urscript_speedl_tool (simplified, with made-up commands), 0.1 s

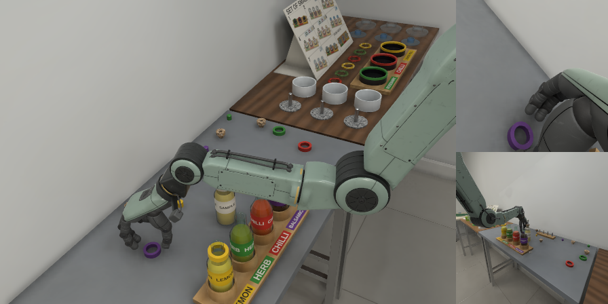R -238 776 714, 0 100 0, -98 0 18, 56, tips 19 19 149, 31 93 150, 9 94 150, -13 48 79. Base. Camera 810, -4 59 81, 100 6 0

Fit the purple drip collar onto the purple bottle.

speedl(in_tool([0.004, 0.000, 0.038, 0.00, 0.00, 0.00]), a=5)
rq_move(150)
set_thumb([0.001, 0.011, 0.000])
set_index([0.000, -0.013, 0.000])
set_middle([0.000, -0.015, 0.000])
set_ring([0.000, 0.000, 0.000])
set_base([0.000, 0.000, 0.00])
